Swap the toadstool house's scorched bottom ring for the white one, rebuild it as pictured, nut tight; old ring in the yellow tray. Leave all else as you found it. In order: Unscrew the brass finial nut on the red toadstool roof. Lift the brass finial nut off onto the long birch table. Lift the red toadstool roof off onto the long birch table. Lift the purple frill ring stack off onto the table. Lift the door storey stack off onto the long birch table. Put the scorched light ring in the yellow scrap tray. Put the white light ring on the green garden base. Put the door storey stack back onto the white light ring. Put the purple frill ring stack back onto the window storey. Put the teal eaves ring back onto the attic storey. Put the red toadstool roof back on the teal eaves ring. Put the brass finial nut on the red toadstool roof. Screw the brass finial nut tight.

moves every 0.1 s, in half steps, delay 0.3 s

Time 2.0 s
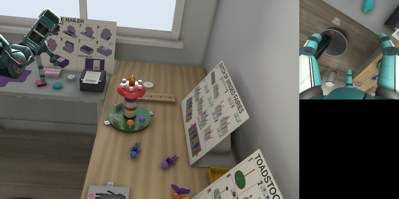C535 R396648501500600500600500496148t500416653i573542653m427542653e398605438

hold
R500494500
R500480500e500482500
R500464500e500464500
R500454500e500454500
R500452500e500456500
R500454500e500458500
R500466500e499460498
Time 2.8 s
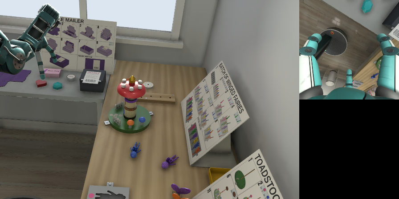C535 R396641501500600500600500496148t500416653i573542653m427542653e398599439

Re500474497
hold
hold
R500498500
hold
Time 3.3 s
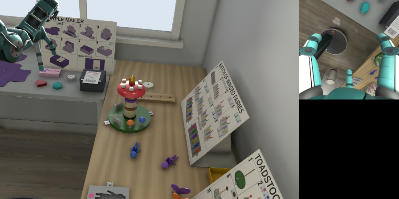C535 R396634501500600500600500496148t500416653i573542653m427542653e398591439

hold
B502500508
B505500524
B508500542
R500500500 B510501556
B511501564
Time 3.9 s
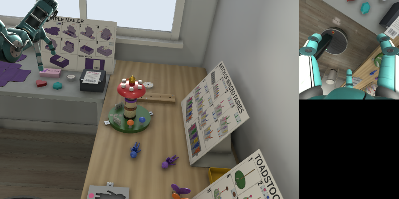C535 R394634502500600500600500499148t500416653i573542653m427542653e397591439

B512501565
B511501559
B510500549
B507500534
B503500517
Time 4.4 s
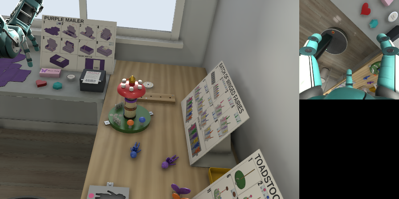C535 R375634506500600500598500521148t500416653i573542653m427542653e393591445

hold
R500498500
hold
hold
hold
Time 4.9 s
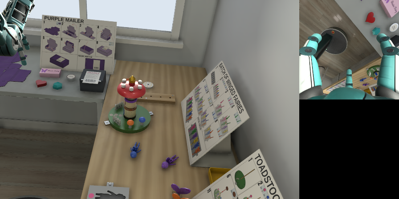C535 R370634506500600500596500527148t500416653i573542653m427542653e392591447

R522498511499508498500t500504500i496498500m504498500
R544494519500518497500t500510500i492495500m508495500
R567492528499528496500t500511500i490494500m510494500
R583490532498534494500t500509500i491495500m509495500
R595488531498536494500t500507500i491495500m509495500
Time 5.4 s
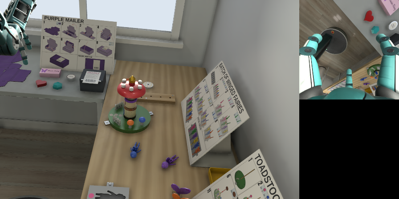C535 R375633508501600500598499521141t500421653i568539653m432539653e393591448

R597488527498538494500t500506500i491495500m509495500
R597488521499538493500t500505500i491495500m509495500
R599488517499536493500t500506500i491495500m509495500
R600486511498536494500t500507500i491495500m509495500
R600486508498536494500t500508500i490494500m510494500
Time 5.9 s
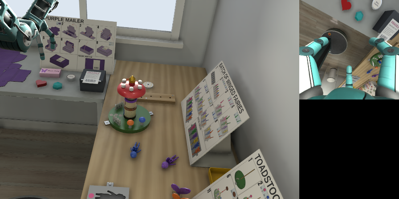C535 R400630515505600496599494488110t500434653i554531653m446531653e403588452

R602486502499538496500t500508500i490494500m510494500
R604486497499538496500t500508500i490494500m510494500
R602486492498536494500t500508500i490494500m510494500
R602484489498536494500t500509500i489494500m511494500
R604484482498538494500t500512500i489494500m511494500
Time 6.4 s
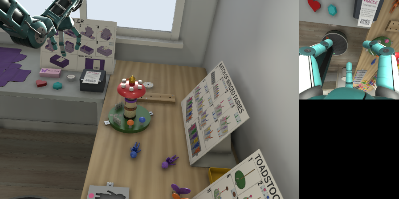C535 R427626516507599492588490455080t500446653i539523653m461523653e415584454

R603484477499538496500t500512500i495497500m505497500
R601486472499536496500t500513500i495497500m505497500
R601484466499536496500t500510499i498499499m502499499
R600482462497538497500t500510497i484491494m516491494
R599482457497538497500t500502500i499499500m501499500
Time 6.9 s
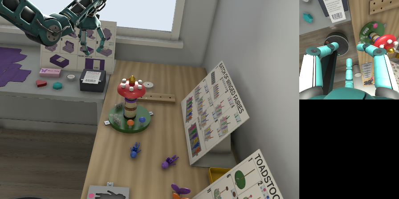C535 R455622511507599487567486427049t500463653i527516653m473516653e427580452

R596482453498536494500t500504499i496498499m504498499
R593484447498536494500t500515495i486492493m514492493
R591482444499536496500t500501501i504502501m496502501
R587482442497536497500
R572486449497530497500
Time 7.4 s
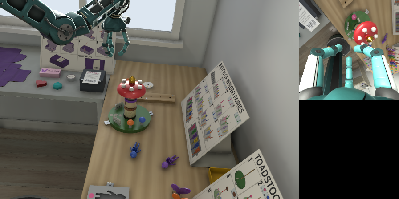C535 R481618499505598483538482409024t500476650i516509649m484509649e439576448

R551488461500522497500
R526494478
hold
hold
hold
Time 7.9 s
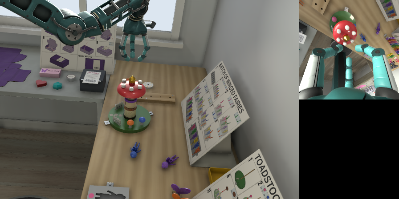C535 R498614487503598482515481403039t500472653i524514652m476514652e447573442

hold
R499520498
R499544498
R499570498500498500500
R497584500500496500500
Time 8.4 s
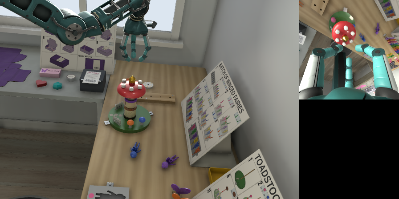C535 R497616487503598481515481403039t500472653i524514652m476514652e447573442

R497578500500496500500
R499558498
R499542498502498499500
R499534498
R500520500
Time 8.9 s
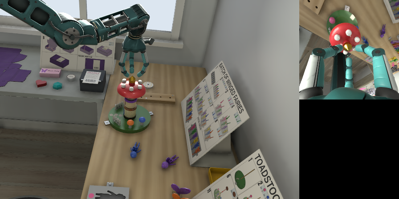C535 R497635486503598481518481404039t500472653i524514652m476514652e445576441

hold
hold
hold
Rt500503499i498499500m502499500
Rt500506499i496498500m504498500
Rt500505500
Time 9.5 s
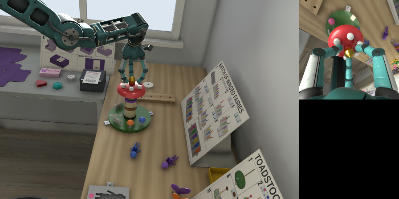C535 R497639486504598481518481404039t500472653i524514652m476514652e445576441

Rt500504500i496498500m504498500
Rt500504500i496498500m504498500
Rt500504500i496498500m504498500
Rt500499500i496498500m504498500
Rt500504498i495497497m506497497
Rt500515493i483490490m518490490
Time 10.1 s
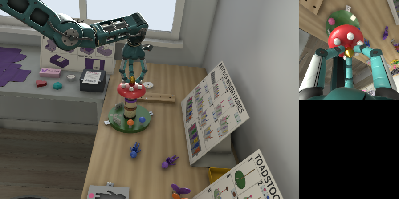C535 R497639486504598482518481404026t500479652i519511652m481511652e445576441

Rt500524488i472484481m528484481
Rt500526486i470482478m530482478
hold
Rt500524486
hold
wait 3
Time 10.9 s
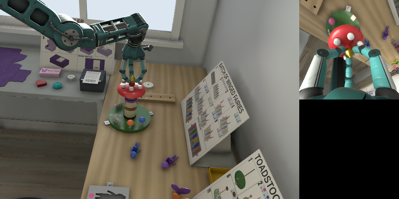C535 R497639486503598482518481403021t500481651i516509651m483510652e445576441

R500496500
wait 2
R500496500500478500500
R499496498500452500500
R499496498499422498500
R496496498499400498500
R497496497500392500500
R497496497498390501500
R497496497497390500500
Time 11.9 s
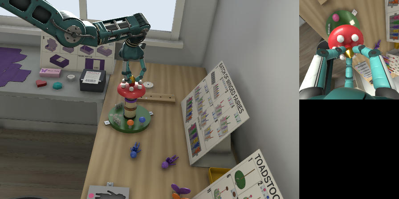C535 R497639486513598486565481426021t500482651i516509651m483510652e448573442

R497496497499390498500
R497496497500388500500
R499496498500388500500
R500496497500390500500
R500496497499390498500
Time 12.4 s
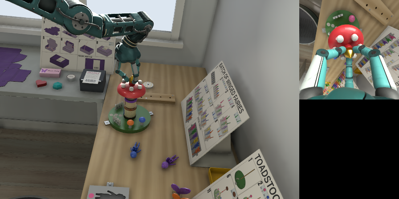C535 R496639486519598502598481507021t500482651i516509651m483510652e451566446

R500496497499390498500
R500496497499388498500
R500496497499388498500
R502496499500390500500
R500496500502390499500
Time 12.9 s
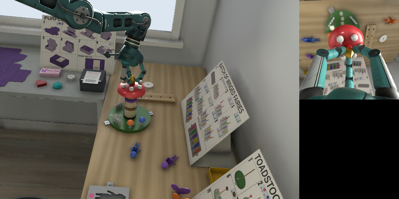C535 R497639486506598518535481592021t500482651i516509651m483510652e450564450

R500496500502390499500
R500496500502388499500
R500496500502388499500
R500496500502388499500
R500496500502390499500
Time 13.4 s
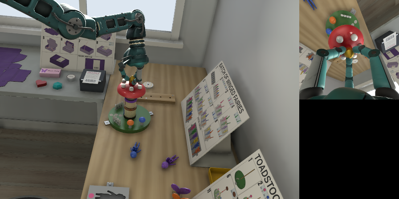C535 R497639486487598514440481577021t500482651i516509651m483510652e444572447

R498496501503390500500
R498496501503392500500
R500496500503412500500
R499496498503436500500
R499496498503466500500
